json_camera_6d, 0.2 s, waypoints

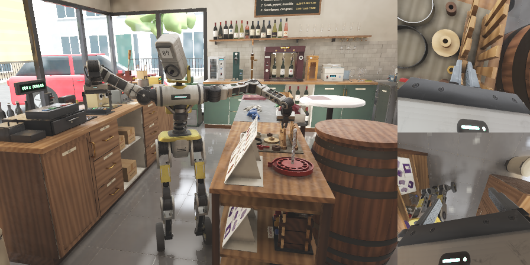R -520 -131 1438, 2 96 28, -98 7 -17, 110. L 576 -41 1869, 12 67 73, 98 4 -20, 11. Base. Camera 645, -2 -96 -28
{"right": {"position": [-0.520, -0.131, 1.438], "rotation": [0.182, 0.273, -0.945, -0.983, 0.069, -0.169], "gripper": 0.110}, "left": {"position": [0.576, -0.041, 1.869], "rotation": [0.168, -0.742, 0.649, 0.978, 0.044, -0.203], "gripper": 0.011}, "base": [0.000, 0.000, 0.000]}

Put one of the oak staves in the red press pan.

{"right": {"position": [-0.520, -0.130, 1.438], "rotation": [0.182, 0.273, -0.945, -0.983, 0.070, -0.169], "gripper": 0.110}, "left": {"position": [0.573, -0.064, 1.859], "rotation": [0.184, -0.741, 0.646, 0.973, 0.045, -0.225], "gripper": 0.000}, "base": [0.000, 0.000, 0.000]}
